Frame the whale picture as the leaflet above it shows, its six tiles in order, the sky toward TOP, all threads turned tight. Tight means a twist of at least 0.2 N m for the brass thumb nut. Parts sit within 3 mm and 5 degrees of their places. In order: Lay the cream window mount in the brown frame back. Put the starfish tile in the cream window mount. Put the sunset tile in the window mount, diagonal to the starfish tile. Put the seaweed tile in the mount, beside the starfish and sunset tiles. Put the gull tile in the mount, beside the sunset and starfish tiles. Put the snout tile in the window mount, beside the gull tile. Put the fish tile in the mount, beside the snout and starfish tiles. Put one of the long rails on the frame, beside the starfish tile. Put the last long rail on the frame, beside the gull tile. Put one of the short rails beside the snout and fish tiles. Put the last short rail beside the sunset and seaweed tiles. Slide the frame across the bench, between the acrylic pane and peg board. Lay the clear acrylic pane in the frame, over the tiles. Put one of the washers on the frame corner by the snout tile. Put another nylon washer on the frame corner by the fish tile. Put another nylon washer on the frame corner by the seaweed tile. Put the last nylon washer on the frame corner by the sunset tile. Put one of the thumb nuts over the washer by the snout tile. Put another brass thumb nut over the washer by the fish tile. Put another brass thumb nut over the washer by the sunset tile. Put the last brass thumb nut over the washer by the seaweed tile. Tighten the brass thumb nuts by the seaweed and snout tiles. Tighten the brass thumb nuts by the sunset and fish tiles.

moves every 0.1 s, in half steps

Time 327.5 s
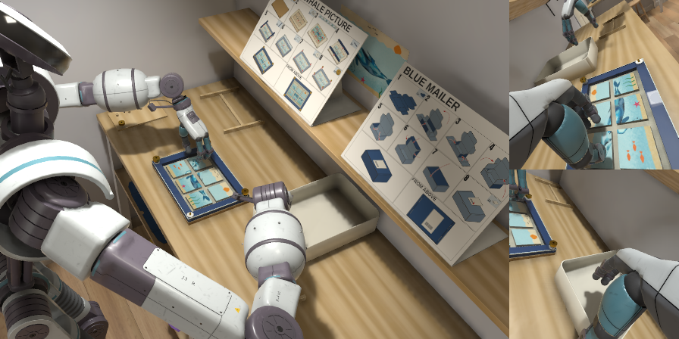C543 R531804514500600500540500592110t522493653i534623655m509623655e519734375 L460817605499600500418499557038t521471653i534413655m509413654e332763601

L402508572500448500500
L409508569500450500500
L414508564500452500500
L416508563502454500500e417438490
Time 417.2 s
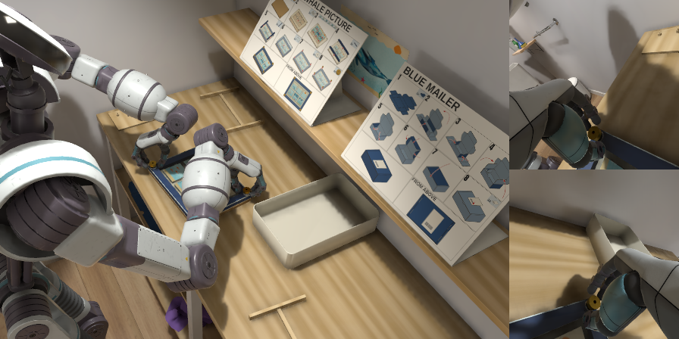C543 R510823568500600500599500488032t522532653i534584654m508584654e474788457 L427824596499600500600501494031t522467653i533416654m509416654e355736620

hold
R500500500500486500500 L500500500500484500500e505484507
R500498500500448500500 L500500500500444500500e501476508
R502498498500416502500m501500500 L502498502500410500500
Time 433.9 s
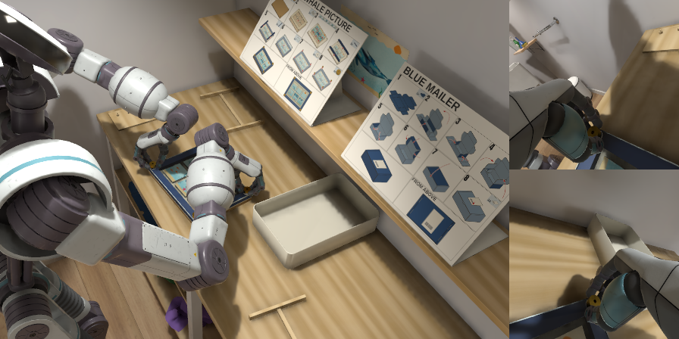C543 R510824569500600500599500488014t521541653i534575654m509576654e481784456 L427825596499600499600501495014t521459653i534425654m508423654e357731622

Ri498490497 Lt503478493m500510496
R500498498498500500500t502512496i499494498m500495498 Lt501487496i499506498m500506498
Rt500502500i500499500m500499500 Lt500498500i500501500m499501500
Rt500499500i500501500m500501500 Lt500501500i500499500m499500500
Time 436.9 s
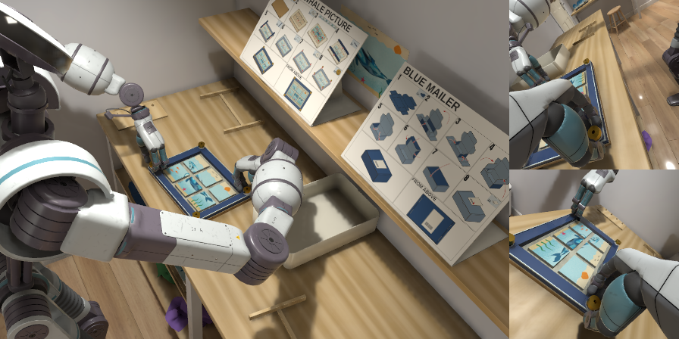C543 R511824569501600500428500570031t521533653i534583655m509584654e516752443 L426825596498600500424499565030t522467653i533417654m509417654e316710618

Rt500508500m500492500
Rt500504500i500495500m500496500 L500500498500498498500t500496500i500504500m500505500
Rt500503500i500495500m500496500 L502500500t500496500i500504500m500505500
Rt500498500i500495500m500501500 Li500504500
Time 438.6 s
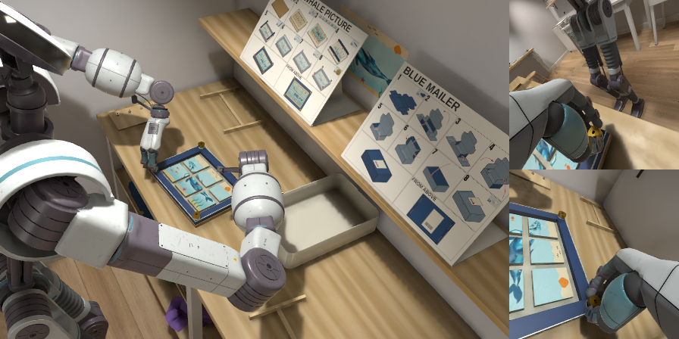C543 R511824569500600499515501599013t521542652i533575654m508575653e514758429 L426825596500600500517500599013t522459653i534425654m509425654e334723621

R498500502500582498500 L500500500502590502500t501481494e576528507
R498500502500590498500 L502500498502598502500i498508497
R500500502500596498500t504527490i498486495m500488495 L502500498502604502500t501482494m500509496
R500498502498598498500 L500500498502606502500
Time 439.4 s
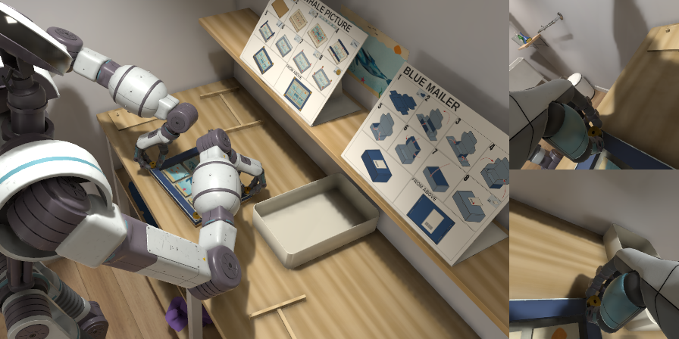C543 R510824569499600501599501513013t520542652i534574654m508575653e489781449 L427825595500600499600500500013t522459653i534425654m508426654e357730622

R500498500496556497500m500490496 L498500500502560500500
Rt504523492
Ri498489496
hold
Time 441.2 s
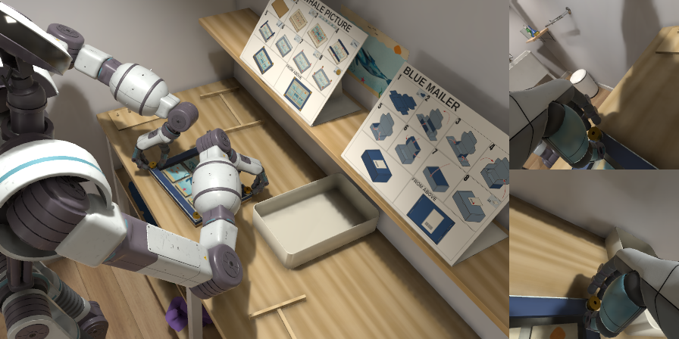C543 R510824570501600499598499518032t521532653i534584654m509584654e490780449 L427825596500600501600500509032t521468653i534416655m509416654e358727623

R501498496502402502500 L500498500498386500500
R500496498502400502500e569452417 L497498504498386500500e445486501
R498500498501400504500 L497500504498386500500
R500498498501404504500 L499498504498386500500
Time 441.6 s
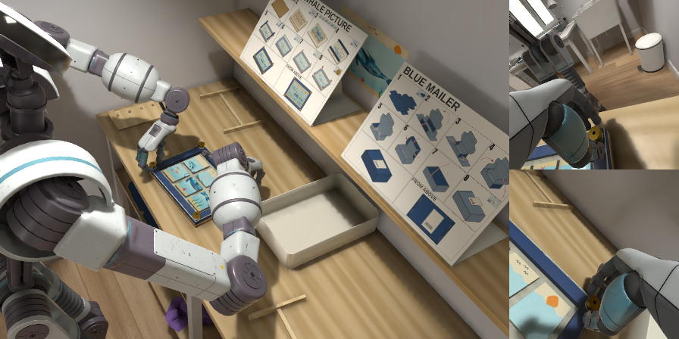C543 R511824569502600498555501583032t521532654i534584654m509584654e504771433 L427824596499600501552500585032t521468653i534416655m509416654e348725623

R502500498501408504500e559434464 L498500502498390500500
R504498499503416505500 L498500502498400498500
R504496501503422505500 L498498502499410496500
R502498500501426504500 L496500499499414496500e429458490
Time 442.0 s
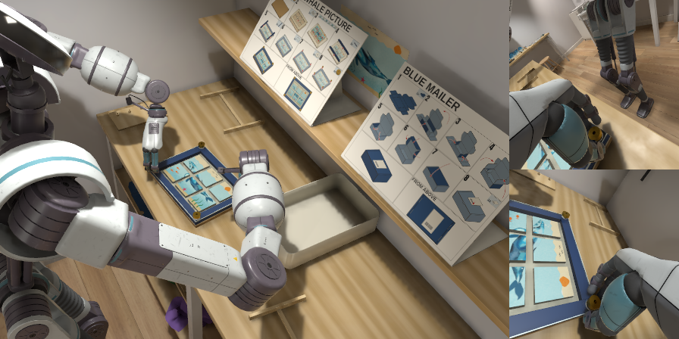C543 R511824569502600499504501600032t521532654i534584654m509584654e515758429 L426824596498600501492499600032t521468653i534416655m509416654e331720621

R502498500499428504500 L496500499498416498500
R502500500499430504500e518462538 L496500499498418498500
R502500502501436504500 L498500500500424498500
R502498502500442502500 L498500500500432498500
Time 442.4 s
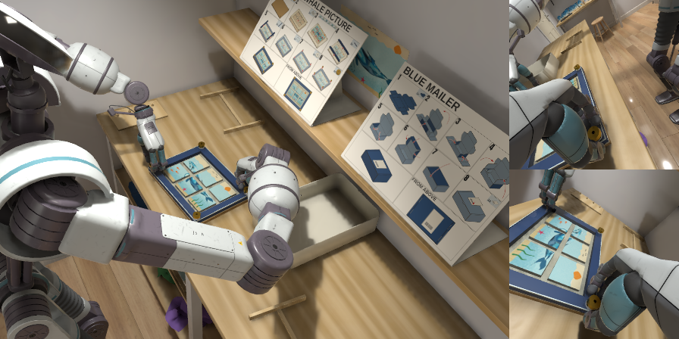C543 R511824569501600500451501587032t521532654i534584654m509584654e518750436 L426825596498600500433498574032t521468653i534416655m509416654e319711619

R500498502500448502500 L498500500501438496500
R500500502500450502500t500501500i500501501m500501501 L498502500500442498500t500501500i500501500
R500502502500462502500t500505500i500498501m500497501e493492541 L498500498500456498500t500497500i500504500m500503500
Rt500506499i500494500m500494500 Lt500494501i500505500m500507501
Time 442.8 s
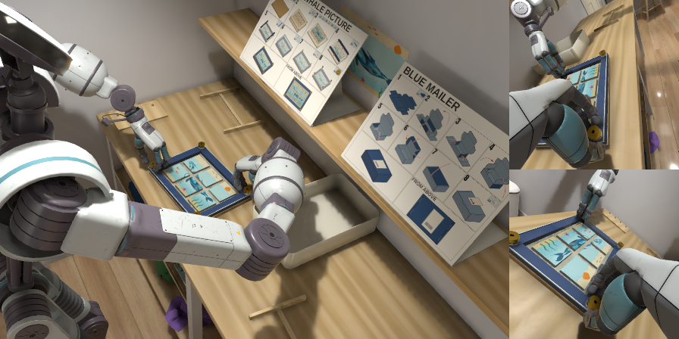C543 R511824569500600500426500568029t521535654i534584655m509583655e517750444 L426825596498600500411498545029t521467653i534418655m509417654e313706617

R502498502498496500500t500506500 Lt500490501i500506500m500509501
Rt500505500i500493500m500494500 Lt500496500i500506500m500505500
R500500500i500495500m500495500 Lt500496500i500505500m500501500
Rt500500499i500500499m501500500 Lt501494498i499503499m500504498
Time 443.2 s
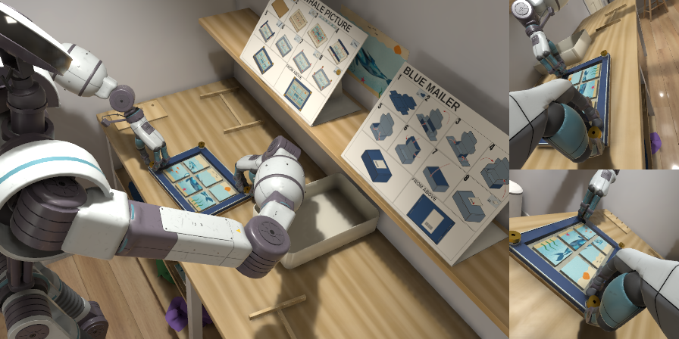C543 R511824569500600500426501567018t521539654i534577655m509577655e517749446 L426825596499600500411499545019t521462654i534424655m509422655e312706617

Rt501513496i499495498m500495497 Lt501484495i499506497m500509496
Rt503524491i498490496m499491495 Lt502481494i498507497m500510496
R500500500500514500500t503530489i498487496m499487494 L500500500500514500500t501484495
R498498500500536500500t503530488i498486495m499487494 L500500500500538500500t501482494i498508497m499511496
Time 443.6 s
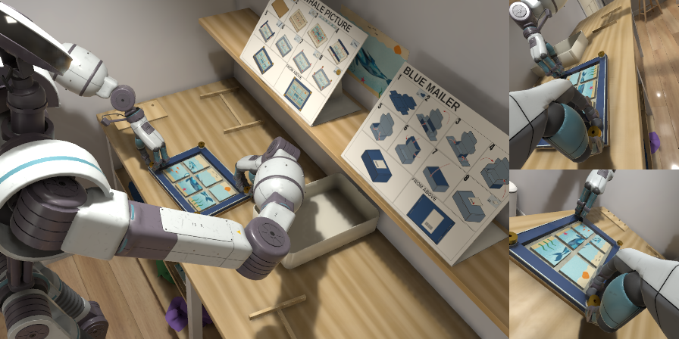C543 R511824569500600499432501573014t521542652i534576654m508575653e517749445 L426825596499600500414499552015t522459653i533424654m509423655e313706617

R498498500500550500500i498485495m500487495 L502500500500554500500t501481494i499509498
R498498500502554500500t505529489 L502500500498560500500t502476492i499511497m499513495
R498498500502558498500t506529489i497486495e502512452 L502500500498564500500t502474490i498512496m500514494
R498500500500564498500t506529489 L502500500500570502500t502473490
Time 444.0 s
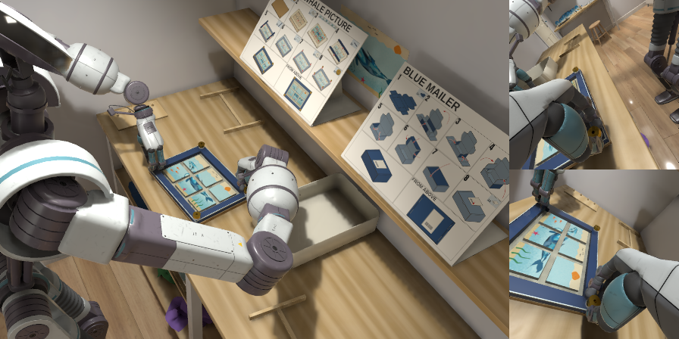C543 R511824569500600499467501594013t520542652i535575654m509576653e518751435 L426825596500600500446500584014t522459653i534425654m509424654e319712619

R498500500502568498500t506527490i497488496m499488495 L502500500500574502500t502476491i498510496m500512494
R498500502502568498500t506524491i497489496m499489495 L502498500500574502500t502477492m499512495
R498500502502568500500t505523492i497490497m499490496 L502498498502574502500t502478492i499509497m499511495e563534511
R498500502500572500500t505521493m499491496 L502500498502580502500t502479493
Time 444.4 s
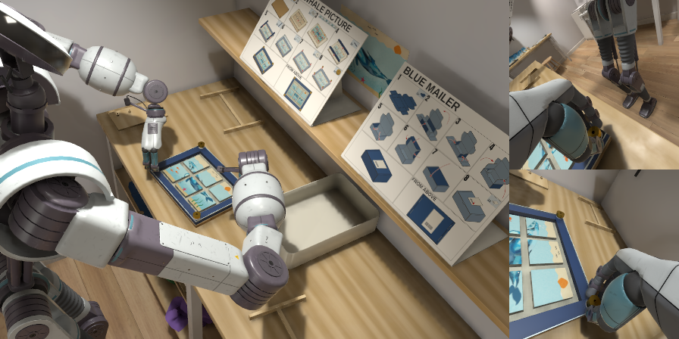C543 R511824569499600499516501599013t520542652i534576654m508575653e516756429 L426825596500600500497500600014t522459653i534425654m508424654e330720621

R498500502500580498500i498490497 L502500498502588502500
R498500502499588496500 L502500498502594502500e578532507
R498500502499594496500t505521493m500492497 L502500498502600502500
R500500502498596498500 L502500498502604502500i498508497m500510496
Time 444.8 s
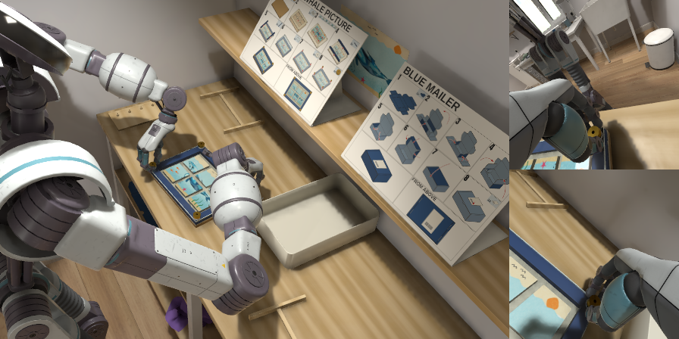C543 R510824569499600500573501568013t521542652i534576654m508575653e505769433 L427825596500600499563500578014t521459653i534425654m508424654e345726622

R500500502498598498500e436548574 L500498498502606502500e569516502
R502500502499598496500 L500498498502606502500
R502500502497598495500e432530598 L500500498504606503500
R500500500496590497500 L500498500504598501500
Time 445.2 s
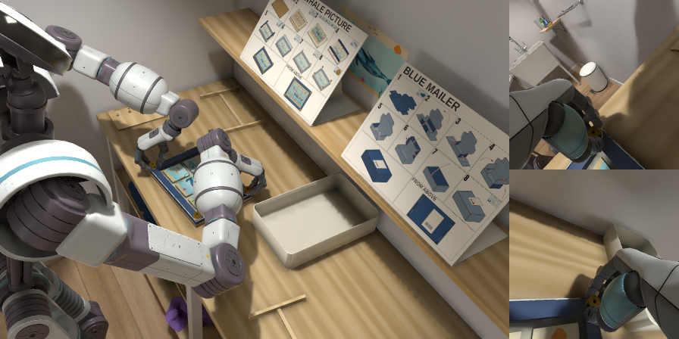C543 R510824570499600501600501505014t521541653i534575654m508575653e492779449 L427825595500600499599500512014t521459653i534425654m509424654e357729622

R500500500496556497500 L500498500504560501500
hold
hold
Rt503519494i498491497m500494497 L498498500502500500500
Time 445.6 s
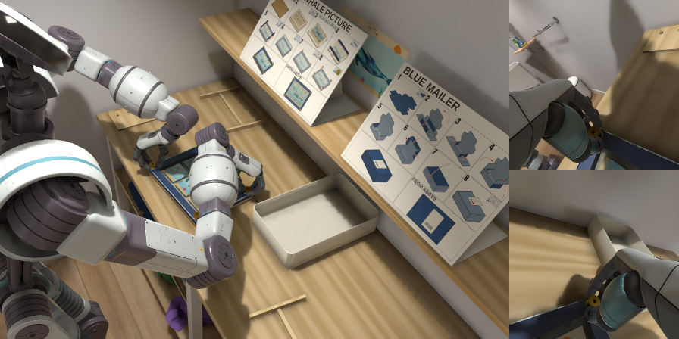C543 R510824570500600500599500488014t521542653i534576654m508575653e486780457 L427825595499600500600501495014t521459653i534425654m509424654e359729622

R500500498498500500500t502509498i499496499m500497499 Lt501490497i499504499m500505498
Rt500500499i500501500m500500501 Lt500501500i499500500m500500501
Rt500499500m500501500 Li500499500m500499500
R500500498i500501500
Ri500501500m500501499 Lt500499500i500499500m500499500
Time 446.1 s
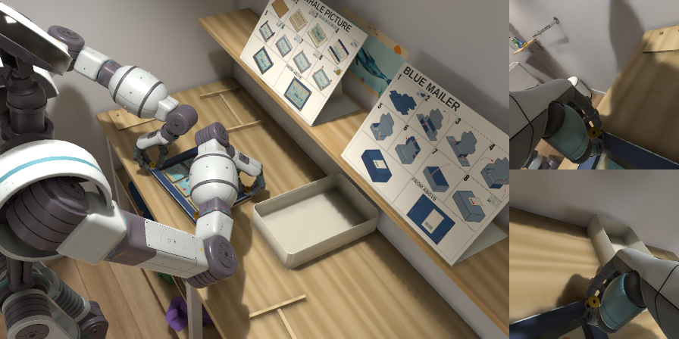C543 R510824570500600500599500488018t521539653i534578655m508576653e486780457 L427825595499600500600501495019t521462653i534423654m509423655e358729622

Rt500499500i500501500m500502500 Lt500500499i500498500m500498500
Rt500495500i500505500m500506500 L500500502t500505500i500494500m500494500
Rt500492500i499507500m500507501 Lt500507499i500493500m500492499
Rt500494500m501505501 Lt501506500m500495499
Ri500502500 Lt501503500i500498500m500498500
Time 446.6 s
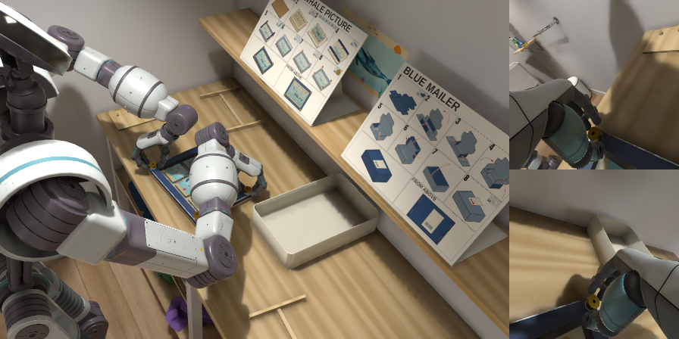C543 R510824569500600499599500488031t521532653i534584655m508583654e486780457 L427825595499600500600501495031t521468653i534417654m509416654e358729622

Lt500500501i500500501
Ri500499500m500501500
R502500500500472500500 L500500500500470500500
R502498502500426500500e559480429 L500498500500426500500e484498501
R502498498500394502500 L500498500500396500500
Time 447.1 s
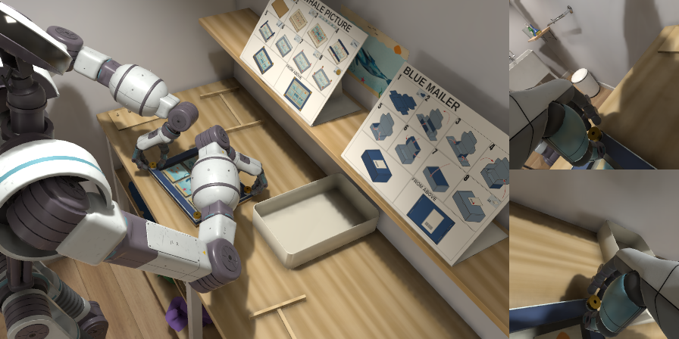C543 R510824570501600499599499512032t521532653i534584655m509584655e491779451 L427825595499600500598500519031t521468654i534417655m509416654e357729622

R503496496500386502500e583454397 L500496500500386500500
R501498496502388502500 L500498500498388500500
R500496498503392505500e570436425 L497498504498392500500
R500498498503400505500 L497500504498398500500
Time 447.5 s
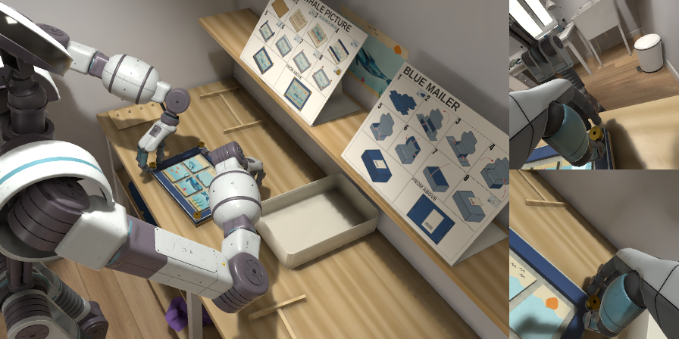C543 R510824569502600498559501581032t521532653i534584655m509584655e507768433 L426824595498600501554500584031t521468654i534417655m509416654e345727622

R504496499503412505500 L497500504498410498500e430466496
R502500498501420504500 L498502502498420498500
R504498501501424504500 L500500500498424498500
R502498500501428504500 L498500500498428498500
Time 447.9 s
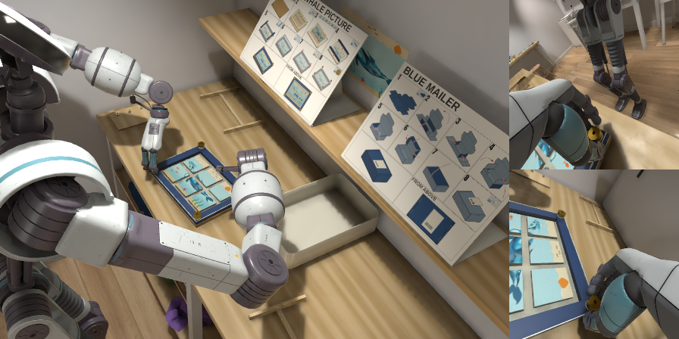C543 R511824569502600499502501600032t521532653i534584655m509584655e516755430 L426825596498600501496499600031t521468654i534417655m509416654e332721621

R504498501501432504500 L498500502499432496500
R504498503500432502500e516464537 L498500500501432496500
R502500502500430502500 L498500500500430498500
R502498502500428502500 L498500500498428498500
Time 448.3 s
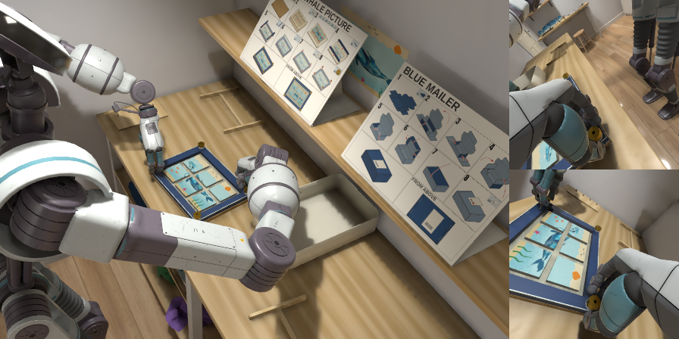C543 R511824569502600499459501591032t521532653i534584655m509584655e520748437 L426825596498600501453498589031t521468654i534417655m509416654e321714619

R502500502499430504500t500501500i500499500m500498500 L498500500498428498500t500498500i500503500m500501500
R500498502500452502500t500504500i500495500m500495500 L498500498500452498500t500494500i500506500m500505500
Rt500508500 Li500506500
Rt500504500i500495500m500495500 Lt500494500i500507500m500505500
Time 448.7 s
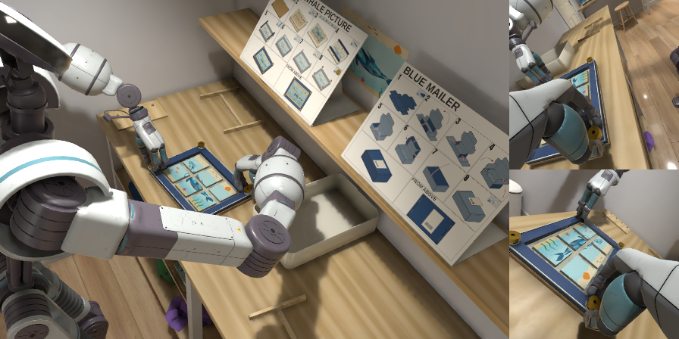C543 R511824569501600500426500567025t521535653i534580655m509580655e517748445 L426825596498600500422499563023t521463654i534421655m509420654e315709618

Rt500503500i500495500m500495500 Lt500495500m500505500
Rt500503500i500495500m500495500 Li500502500m500505500
Ri500499500m500500499 Lt501492498i499505498m500503499
Rt500499500i500499500m500498499 Lt502485495i498508497m500505497
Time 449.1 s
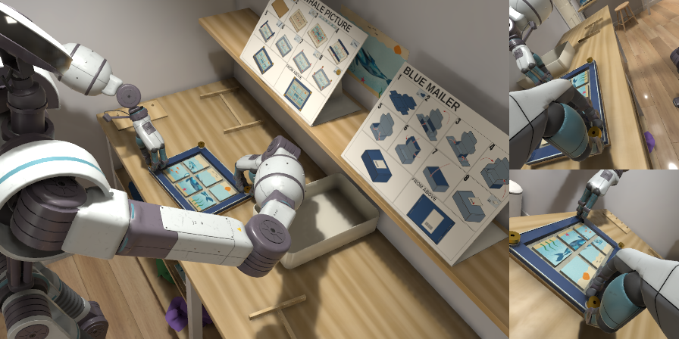C543 R511824570501600500426501567019t521538653i534576655m509577655e517748446 L426825595499600500422499563016t521460654i534424655m509423655e314709617

Rt501510497i499494498m500493497 Lt501487495m500504497
Rt502521493i498488496m499487495 Lt501488497i499508498m500505498
R500500500500502500500t504531488i497483494m499483493 L500500500500502500500t501488497i499509498
R500500500500528500500e508494475 L500500500500528500500t501485496i499510497m500506498
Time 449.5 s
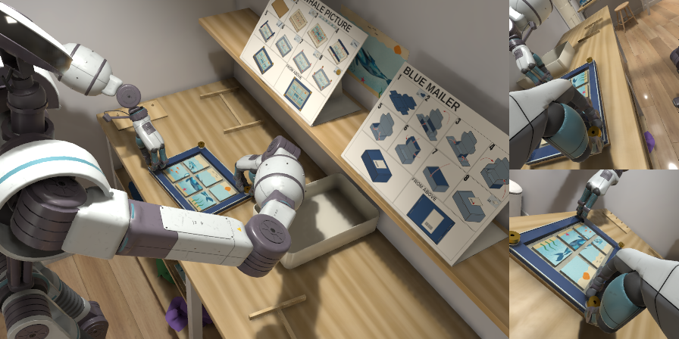C543 R511824570501600500427501568015t522540652i533575654m509576654e517748446 L426825596499600500423499563014t521459653i534425655m509424654e315709617

R500500498500556500500t502524492i498487496m500487495 L502500500500560500500t501486496i498509497
R500500498500570500500t502520493i498489496m500490496 L502500500500576500500t501489497i498508498m500505498e553536513
R500500498502570500500t503521493e505512446 L502500500500576502500i498507498
R498500498502566498500 L502500500500574502500
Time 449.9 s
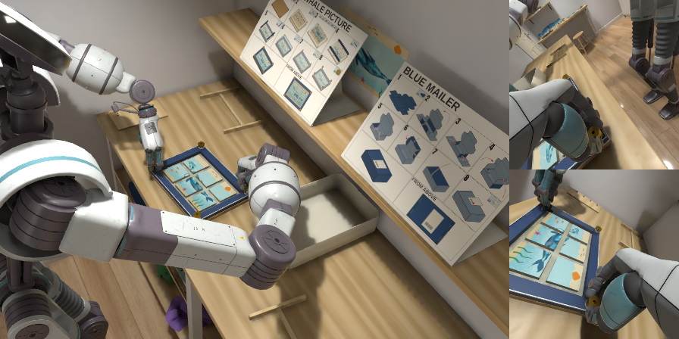C543 R511824570500600499464501593014t520541652i534574654m509575654e520748436 L426825596500600500461500592014t521459653i534426655m509424654e323715620

R498500498502566498500 L502500500500572502500t502489497
R498500500500566500500t503519494i498490497m499490496 L502500500500572502500t502490497i499506498m500504499
R498500500500568500500t503518494m499491496 L502500500500574502500t501491498i499505498m500503499
R498500500500572498500t504517495i498491497 L502500500502578502500t501492498e568528508
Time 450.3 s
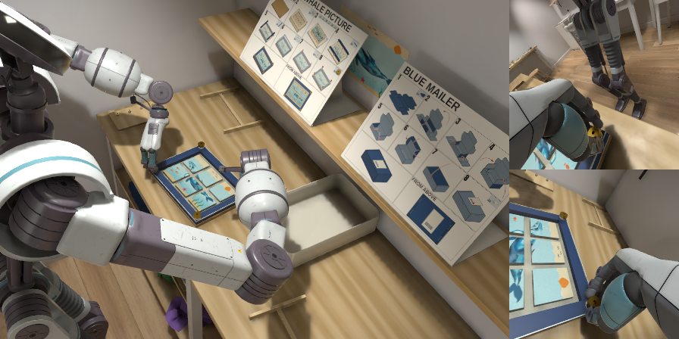C543 R511824569500600499506501600014t520541652i534574654m509575654e517754430 L426825596500600499506501600014t521460653i534426655m509424654e335723621

R498502500500580498500 L502500498502586502500
R498502500500586498500t504516495m500492497 L502500498502594502500t501491498
R498500500499592496500 L502500498502602502500t501490498e572520504
R498500502499598496500 L502500498502606500500t501490497
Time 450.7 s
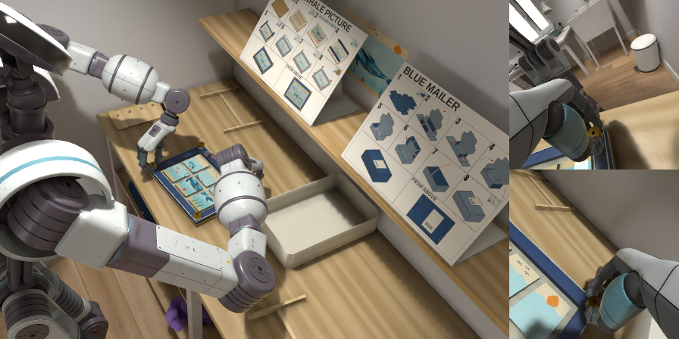C543 R511824570499600500561501580014t521541652i534574654m508575654e508767434 L426825596500600499565501576015t522460653i534426655m509424654e349728622

R500500502498600498500t503518495i498490497m500491497e438550577 L500500498502606500500
R500500502498598498500 L500500498502606502500
R500500502497598495500 L500500498504606503500
R498500502496586497500e438522591 L501500496504594501500t501488496i499507498m500504498e522494502
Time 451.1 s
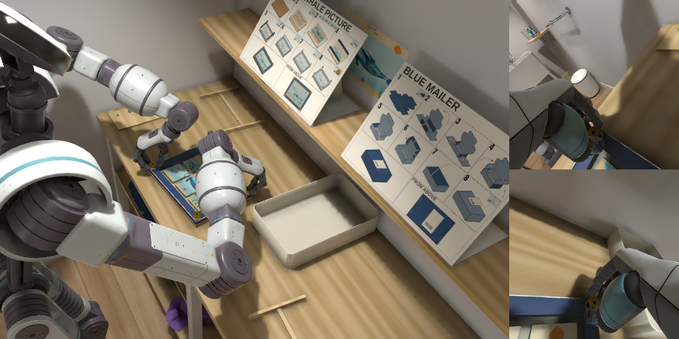C543 R511824570499600501599501511014t521539653i534573654m509574654e494777450 L427825595499600499600501499015t522460653i534425655m509424654e358729622

R498500502496550497500t503516495i498494497m500494497 L498500498502556500500t501486496i498508498m500505498
R498500500496518497500t503513496i498494498m500495498 Lt501485496
Rt504512496i499495498 Lt501484495i498509497m500505498
Rt503513496i499494498 Lt501485496
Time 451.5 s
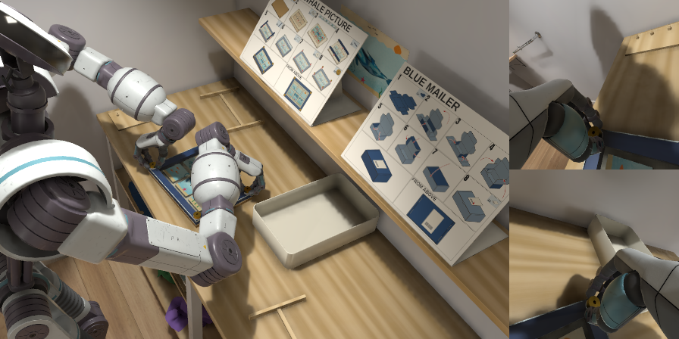C543 R510824570500600500599500488015t521540653i534574654m509575655e489778457 L427825595499600500597501475014t522460653i534426655m509424654e359728623

Rt502509498i499495499m500496499 Lt500490497i499506498m500503499
Rt500502500i499499500m500499500 Lt500498500i500501500m500501500
Rt499500500i499500500m500501500 Lt500501500i500499500m500499500
Rt500499500i500501500
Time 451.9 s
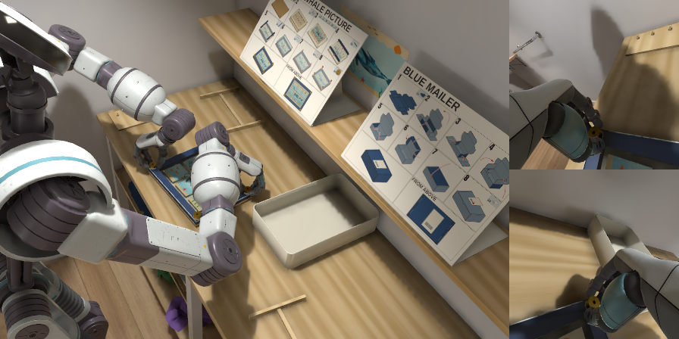C543 R511823570501600499599499488017t521538653i534576655m509576655e489778457 L427825595499600500597501475017t522461654i535425655m509424654e359728623

Rm500501500 L500500500i499499500m500499500
Rt500499500i500501500m500501500 Lt500501500i499498500m500498500
Rt500497500i500504500m500504500 Lt500503500i499496500m500495500
Rt500493500i499508499m500509499 Lt500507500i500490500m500491500
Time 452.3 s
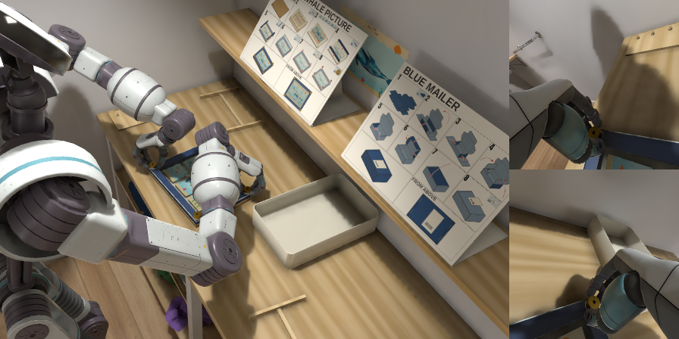C543 R510824570500600499599499488022t521536653i534578655m509578655e489778457 L427825595499600500597501475022t522463653i534422655m509420654e359728623

Ri499508499m500509499 Lt499508499i500491499m500494500
Rt500497500i500504500m500505500 Lt499505500i500495500
Rm500500501 Lt500501500i500500499m500501501
Li500502500m500501500
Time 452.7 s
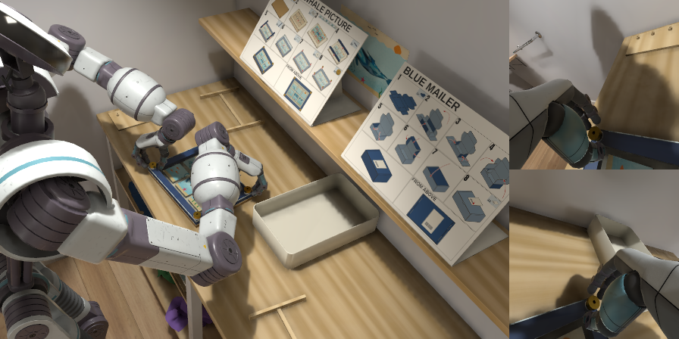C543 R510824570500600499599499488032t521532653i534584655m509585655e489778457 L427825595499600500597501475033t521469653i534415654m509416655e359728623

R500500500500488500500m500499500 L500500500500488500500e506492503
R500500500500452500500 L500498500500448500500t500499500e505484505
R502500500500418500500 L502498502500412500500
R505498497500404502500e569464408 L502498502500396500500
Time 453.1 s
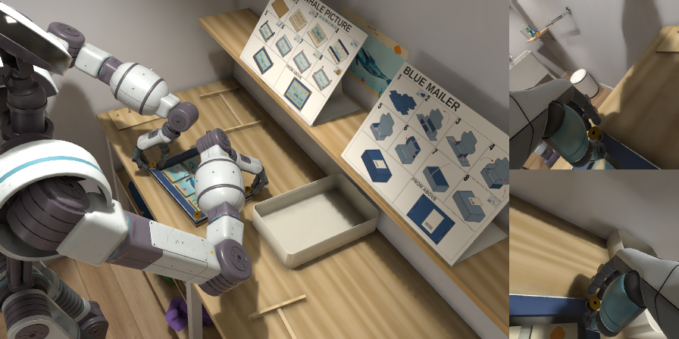C543 R511823570501600499598499520032t521532653i534584655m509584655e495775449 L427824595500600501600500509031t522468653i534416655m509416654e359726623

R501498496501404504500 L498500502498396500500
R500496498502412502500e560456425 L498498502498404500500
R498500498502418502500 L498500502498412500500
R502498498501418504500 L500500502498412500500
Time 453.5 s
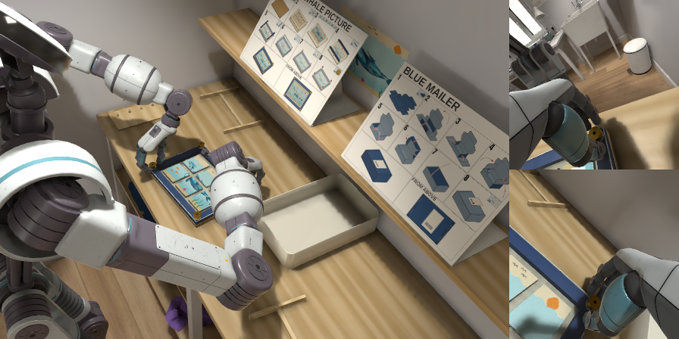C543 R510824570502600498560500580032t521532653i534584655m509584655e508766435 L427824595499600501564500577031t522468653i534417655m509416654e350726623

R504498499501414504500e551438464 L498500502498406500500
R504498499501416504500 L498500502498408498500
R504498499501424504500 L496500501498418498500
R502498500501430504500 L496500501498424498500
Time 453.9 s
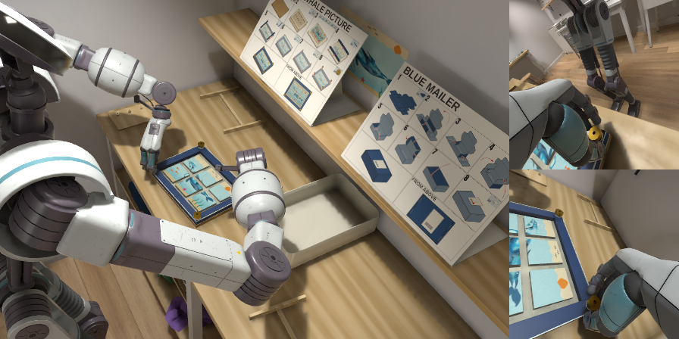C543 R511824569502600498505501600032t521532653i534584655m509584655e517754430 L426824595498600500506500600031t522468653i534417655m509416654e336722622

R504498501501434504500 L498500502498426498500
R504498501501434504500e520454528 L498500500498428498500
R502500500502434502500 L498500500500430498500
R504498503500434502500 L498500500500428498500
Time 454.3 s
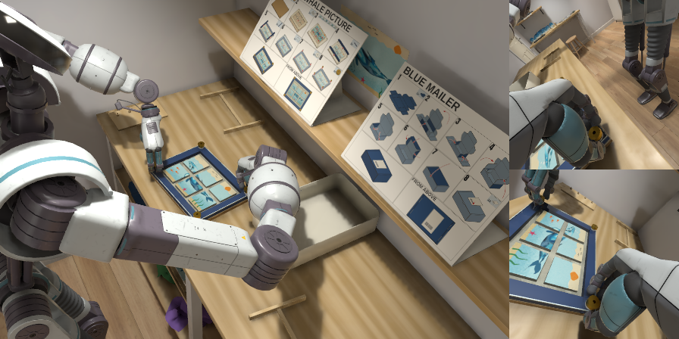C543 R511823569502600500463501593032t521532653i534584655m509584655e521745435 L426824596498600500461499592031t522468653i534417655m509416654e324715620

R500502502498430502500 L496502499500424498500
R502500502500432502500t500501500i500498500m500498500 L496502499500426498500t500499500i500501500m500501500
R500500502500454502500t500504500i500495500m500495500e490496545 L498500498499450496500t500495500i500505500m500504500
Rt500508500i500495500m500495500 L500500498499480496500
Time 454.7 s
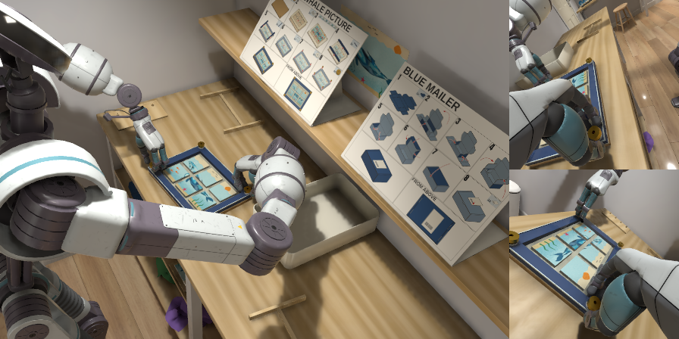C543 R511824570501600500426500567027t521534653i534581655m509581655e518746446 L426825596499600500422499563026t522465653i534419655m509419654e315709618

R502498500t500504500i500495500m500495500 L500500498t500495500i500505500m500504500
Rt500504500i500494500m500495500 Lt500496500i500505500m500504500
Rt500504500m500495500 Lt500496500i500505500m500504500
Ri500499500m500500499 Lt500501500i500501500m500504500
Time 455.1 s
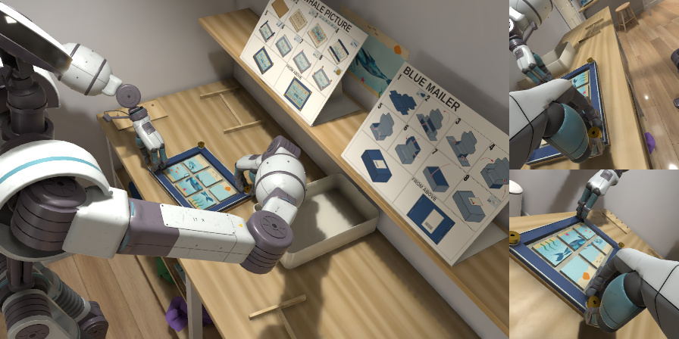C543 R511824570501600500426501567019t521538653i534576655m509577655e519745446 L426825595499600500422500563019t522462653i534423655m509422654e315708618

Rt501510497i499495498m500495497 Lt501490497i499505498m500503498
Rt502521493i498490496m499490495 Lt502478492i498511496m499508496
Rt503523491i498487495m499487495 Lt502476492i498512496m499509496
R500500500500502500500t502516495i498491497m499491497 L500498500500504500500t502478493
